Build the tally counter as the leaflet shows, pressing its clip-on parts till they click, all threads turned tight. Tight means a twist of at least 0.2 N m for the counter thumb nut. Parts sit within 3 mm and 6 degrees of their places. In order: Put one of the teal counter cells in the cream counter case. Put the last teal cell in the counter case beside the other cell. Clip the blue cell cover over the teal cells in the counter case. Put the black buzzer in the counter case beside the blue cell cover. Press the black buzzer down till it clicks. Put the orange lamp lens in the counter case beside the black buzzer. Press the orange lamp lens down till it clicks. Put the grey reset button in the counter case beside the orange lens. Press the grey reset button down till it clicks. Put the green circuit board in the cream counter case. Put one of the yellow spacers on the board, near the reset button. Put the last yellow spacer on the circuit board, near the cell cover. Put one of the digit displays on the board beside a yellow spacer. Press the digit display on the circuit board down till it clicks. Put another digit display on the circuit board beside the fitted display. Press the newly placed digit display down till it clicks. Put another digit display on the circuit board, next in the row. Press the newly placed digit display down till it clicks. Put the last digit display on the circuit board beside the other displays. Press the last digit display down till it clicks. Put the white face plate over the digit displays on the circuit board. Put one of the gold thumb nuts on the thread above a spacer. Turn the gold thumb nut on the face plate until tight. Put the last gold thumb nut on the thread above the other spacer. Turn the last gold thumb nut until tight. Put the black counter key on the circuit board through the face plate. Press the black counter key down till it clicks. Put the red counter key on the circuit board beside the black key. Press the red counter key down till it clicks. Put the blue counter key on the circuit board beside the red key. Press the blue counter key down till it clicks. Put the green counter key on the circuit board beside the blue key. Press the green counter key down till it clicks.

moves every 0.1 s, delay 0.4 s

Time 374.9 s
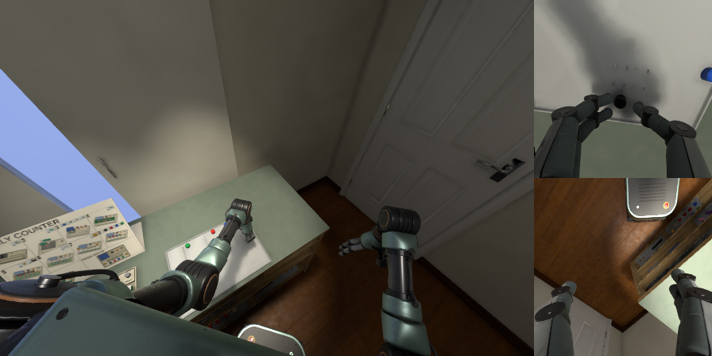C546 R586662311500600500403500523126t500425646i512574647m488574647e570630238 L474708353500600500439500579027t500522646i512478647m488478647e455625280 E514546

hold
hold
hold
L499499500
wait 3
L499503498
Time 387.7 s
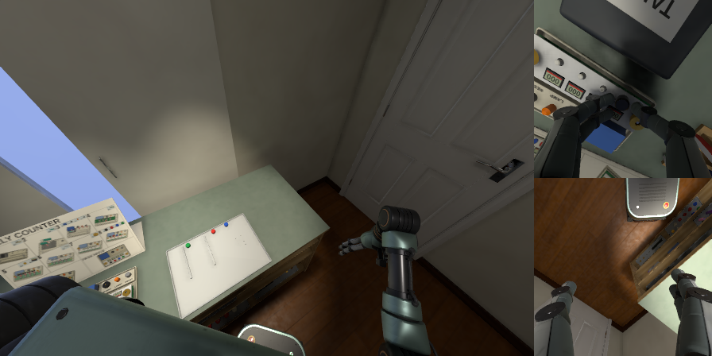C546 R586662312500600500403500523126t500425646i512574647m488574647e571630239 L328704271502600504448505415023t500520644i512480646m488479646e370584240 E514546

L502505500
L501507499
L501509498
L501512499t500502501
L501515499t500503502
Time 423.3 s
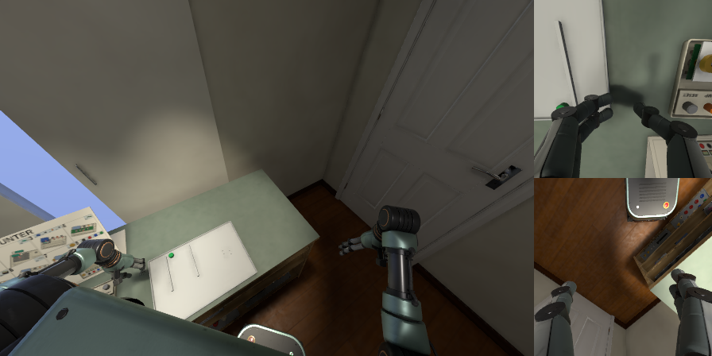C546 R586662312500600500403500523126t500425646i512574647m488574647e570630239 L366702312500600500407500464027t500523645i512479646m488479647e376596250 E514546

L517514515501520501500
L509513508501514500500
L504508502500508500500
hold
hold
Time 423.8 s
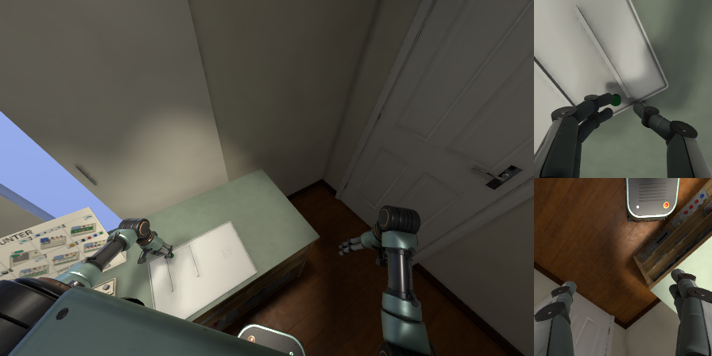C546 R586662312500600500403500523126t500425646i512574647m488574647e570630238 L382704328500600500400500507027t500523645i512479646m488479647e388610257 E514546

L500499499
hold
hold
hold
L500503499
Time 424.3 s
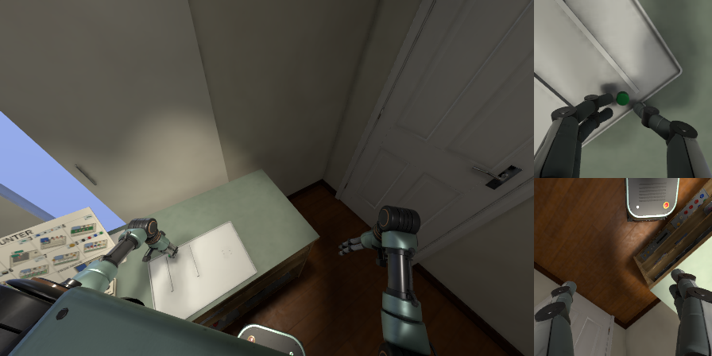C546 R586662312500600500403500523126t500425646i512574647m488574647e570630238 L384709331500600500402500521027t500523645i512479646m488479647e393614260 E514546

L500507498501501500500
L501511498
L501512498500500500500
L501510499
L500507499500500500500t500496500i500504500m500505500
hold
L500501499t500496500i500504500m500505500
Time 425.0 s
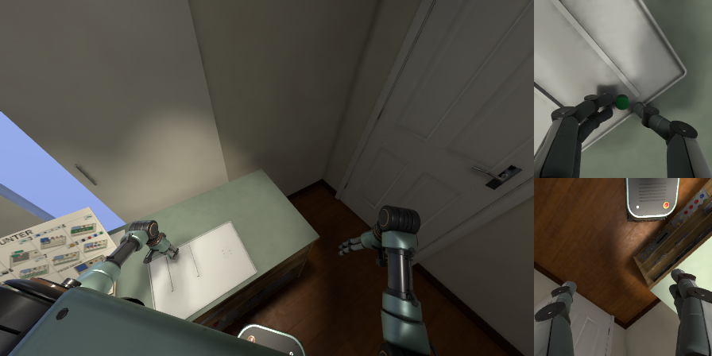C546 R586662312500600500403500523126t500425646i512574647m488574647e570630238 L384713330500600500402500521027t500523645i512479646m488479647e396616261 E514546

Lt500496500i500505500m500505500
Lt500496500m500505500
Lt500495500i500505500m500505500
Lt500501500i500505500m500500499
Lt500498499i500501499m500502499
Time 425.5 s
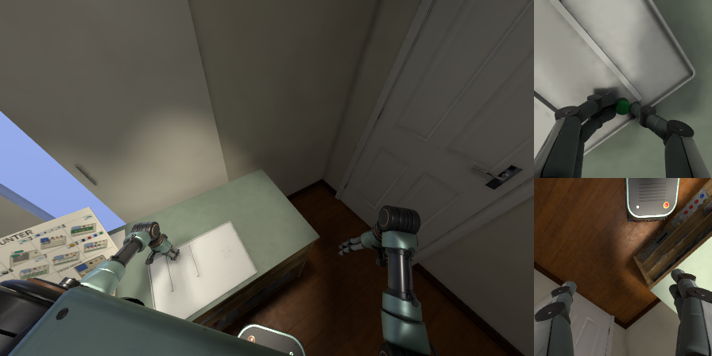C546 R586662312500600500403500523126t500425646i512574647m488574647e570630238 L384715331500600500402500521018t500518645i512483646m488484647e397616263 E514546

Lt500491497i500505498m500507498
L500496499t500484494i500509496m500513496
L501492498t500480491i500514494m500516494
L500484499
L501478499i500515494
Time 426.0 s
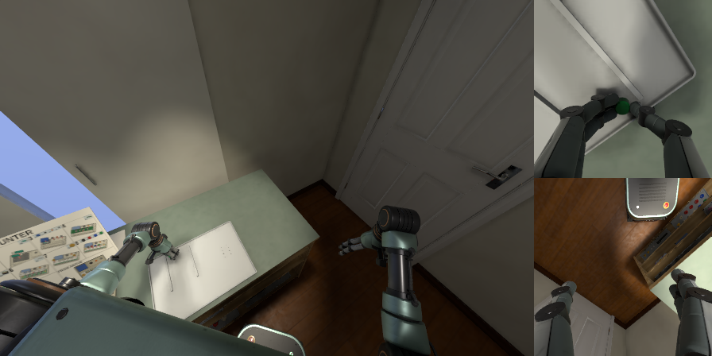C546 R586662312500600500403500523126t500425646i512574647m488574647e570630238 L384715331500600500402500521014t500517645i512486646m488485647e397616263 E514546

L500473499
L501473498
L500479499
L501487499
L501494499
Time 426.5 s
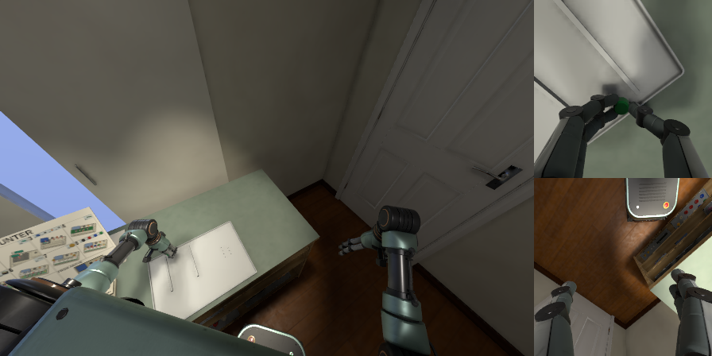C546 R586662312500600500403500523126t500425646i512574647m488574647e570630238 L384707330500600500402500521011t500515645i512486646m488486647e392613259 E514546

L501497499
hold
hold
hold
L495499493
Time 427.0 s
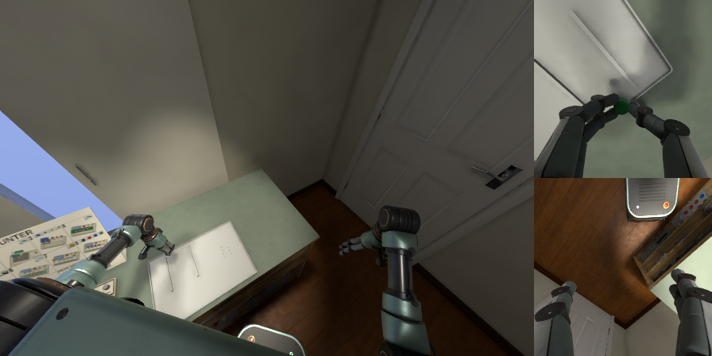C546 R586662312500600500403500523126t500425646i512574647m488574647e570630238 L384701330500600500402500521011t500515645i512486646m488486647e388610258 E514546

L488499485
L478499473500501499500
L470498464500502499500
L464498457500502499500
L463499455500502499500
L462499455500501498500
L462499455500501499500
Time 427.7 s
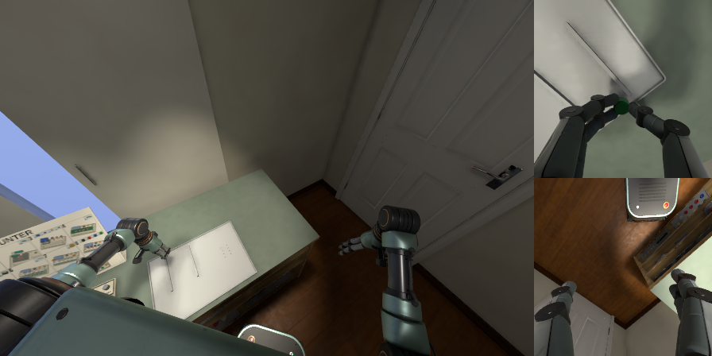C546 R586662312500600500403500523126t500425646i512574647m488574647e570630238 L378701323500600500403500522011t500515645i512486646m488486647e380602252 E514546

L462498455500502499500
L463499455500502499500
L461499454500502499500
L464499456
L467498460500501499500
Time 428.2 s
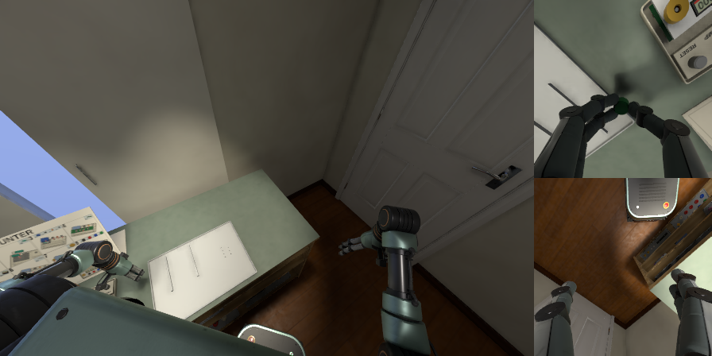C546 R586662312500600500403500523126t500425646i512574647m488574647e571630239 L359701301502600500403502525011t500515645i512487646m488486647e370584247 E514546

L472499466500502499500
L478501473
L484503478t500483492m500516493
L491504487500501500500
L496505494
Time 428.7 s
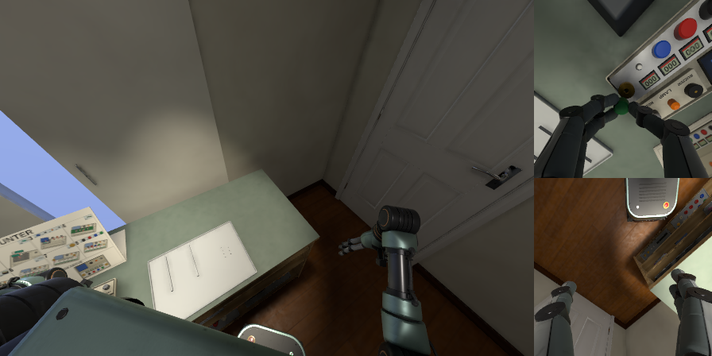C546 R586662312500600500403500523126t500425646i512574647m488574647e571630239 L340701279504600500404504528011t500515645i512487646m488486647e368578243 E514546

hold
L501500499
hold
hold
hold
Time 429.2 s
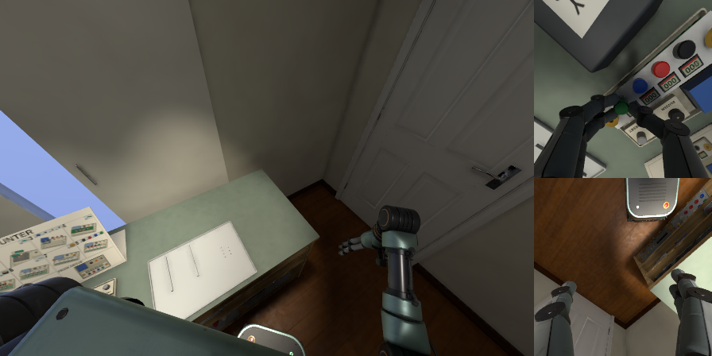C546 R586662312500600500403500523126t500425646i512574647m488574647e571630239 L334704272505600500405505530011t500515645i512487646m488486646e369583240 E514546

L501500498500500499500
L501501498
L502502499
L501503499
L501504499
L501505499
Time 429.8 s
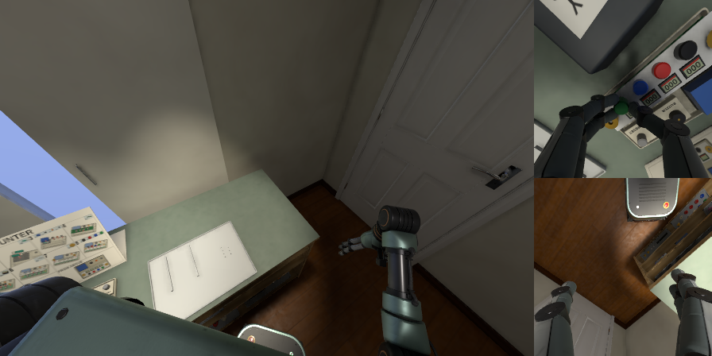C546 R586662312500600500403500523126t500425646i512574647m488574647e571630239 L334704271506600500405506530011t500515645i512487646m488486646e370584240 E514546

L501505499
L501504499
hold
hold
hold
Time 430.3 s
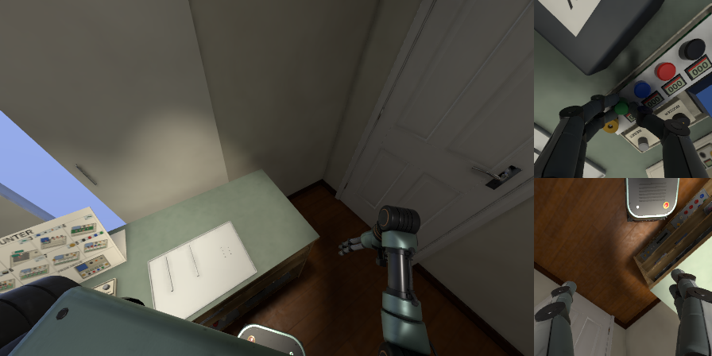C546 R586662312500600500403500523126t500425646i512574647m488574647e571630239 L334707272506600500405505530011t500515645i512487646m488487646e372588240 E514546

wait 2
L501503499t500474487i500521491m500522490
L501505499t500471483i500524488m500525487
L501506499t500470483m500526487
L502508498i500525488
L502510498
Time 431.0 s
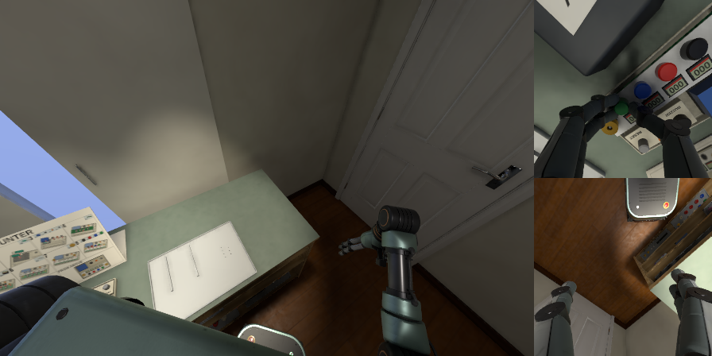C546 R586662312500600500403500523126t500425646i512574647m488574647e570630239 L334707272506600500405505530011t500515645i512487646m488487646e372589240 E514546

L502511498
L502512498
L502511498
L501507498
L501503498t500477489i500519492m500520492
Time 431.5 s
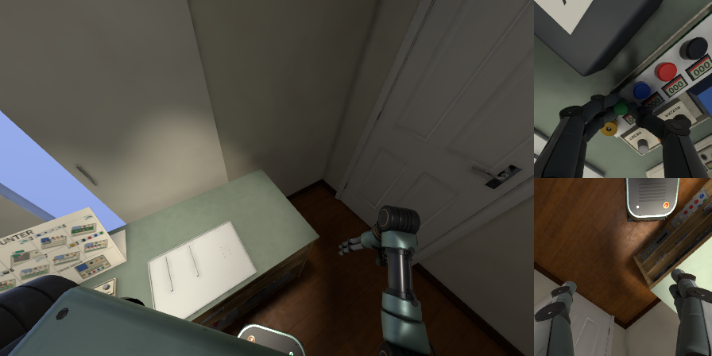C546 R585662312499600500403499523126t500425646i512574647m488574647e569630239 L332708272504600500405504530010t500514644i512487646m488487646e371591241 E514546

L502501498t500492497i500507498m500507498
L502499498t500501500i500499500m500499500
L502499498t500502500i500498500m500498500
Lt500502500i500497500m500497500
Lt500503500i500496500m500497500
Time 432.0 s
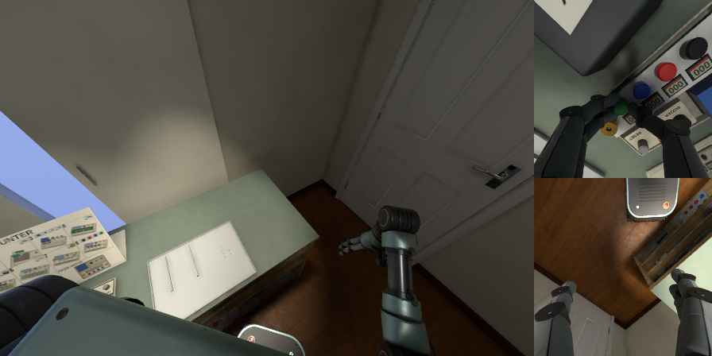C546 R586662312500600500403500523126t500425646i512574647m488574647e570630239 L333707272505600500405505530010t500514644i512486646m488486646e371589240 E514546

L501499499m500497500
L501498499
L500496499t500502500
L500492499
L501489499i500499500m500499500
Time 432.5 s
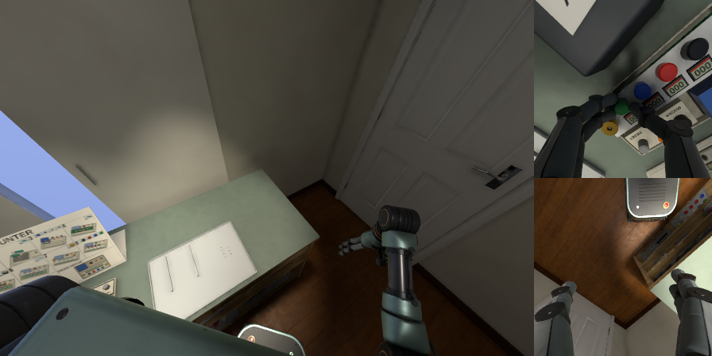C546 R586662312500600500403500523126t500425646i512574647m488574647e570630239 L334707271506600500405505530018t500518644i512483646m488483647e372588240 E514546

L504488498500500501500i500498500m500498500
L509490497t500501501
L513493495500500502500
L514496494500500502500t500501501
L511500495500500502500
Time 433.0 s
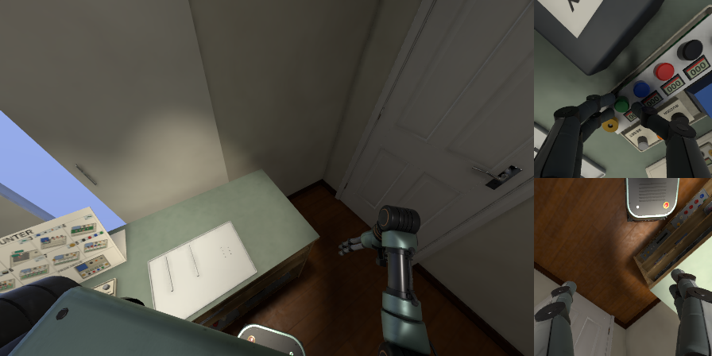C546 R586662312500600500403500523126t500425646i512574647m488574647e571630239 L334705271506600500405505530022t500520644i512481646m488481647e369583240 E514546

L507502497t500501500
L503505498
L501507499
L500509499
L502511498
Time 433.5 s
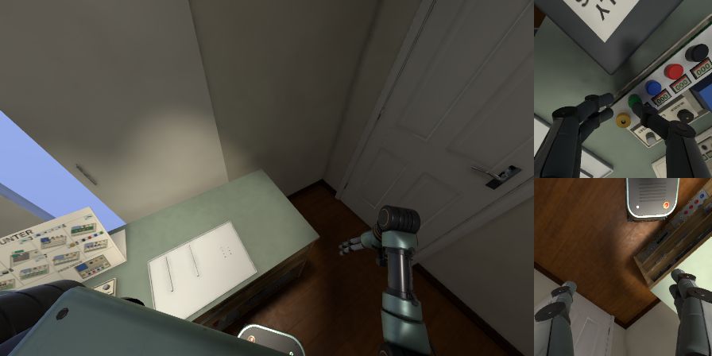C546 R586662312500600500403500523126t500425646i512574647m488574647e570630239 L339703270502600500404502530025t500521645i512479646m488479647e367576240 E514546

L502513498t500504503
L502515498
L503515498t500505504
L503515498t500507505
L503515498t500507506
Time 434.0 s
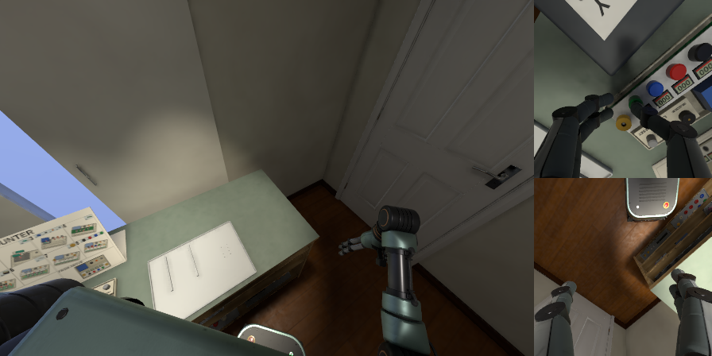C546 R585662312499600500403499523126t500425646i512574647m488574647e569630239 L338704271500600500404500530023t500519643i512479646m488479647e367580239 E514546

Lt500508506
Lt500509507
Lt500510507
Lt500511507
Lt500512506
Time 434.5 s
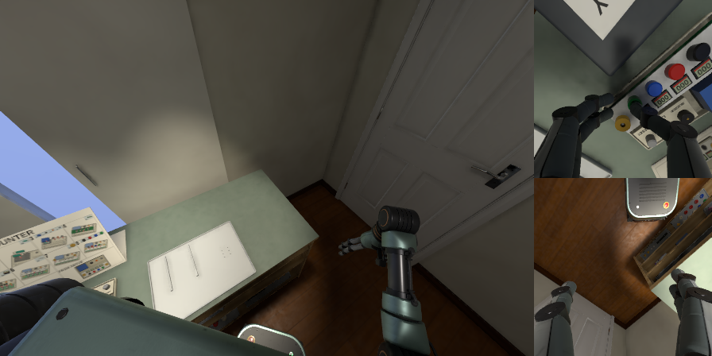C546 R585662312499600500403499523126t500425646i512574647m488574647e568630240 L337705271498600501405498530021t500518642i512479646m488479647e366581239 E514546

Lt500512506
Lt500512506
L502513498t500513506
L502509498
L501504499t500513505
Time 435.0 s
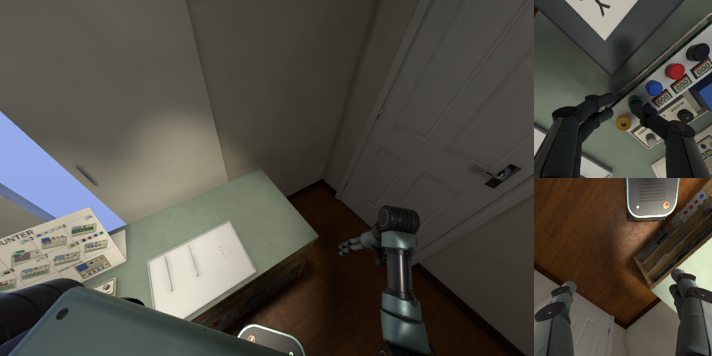C546 R585662312499600500403499523126t500425646i512574647m488574647e567630240 L337704271498600501405498530023t500519644i512479646m488479647e366580240 E514546

L500501499
L499499499
L499497500t500510502i500499500m500499500
L497496502t500518500i500491500m500491500
L495494504t500516498i500490500m500490500
